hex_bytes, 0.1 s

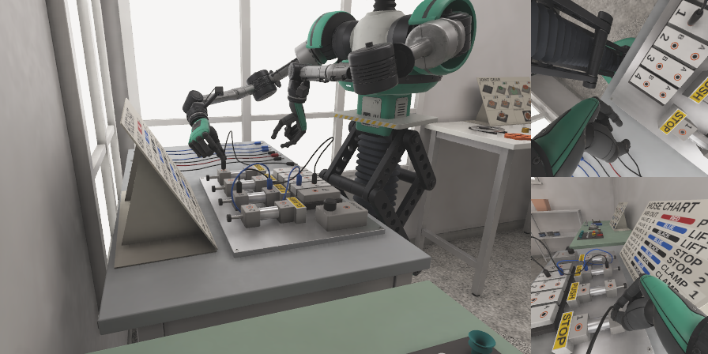R -128 275 1023, 58 80 -17, -21 -5 -98, 0, tips 16 38 125, 16 52 126, 6 44 71, -10 41 62, -21 40 56. L 46 249 1132, -70 71 12, -71 -69 -11, 15, tips 15 -26 124, 15 -67 125, 7 -43 74, -10 -40 66, -21 -39 59. Base. Camera 365, 0 31 95, 100 0 0

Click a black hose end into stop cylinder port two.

7F07F3813800800800FFF800800800800800800800800800800800800800800800800800800800800800D8B800800800800800800800800800800800800800800800800800800
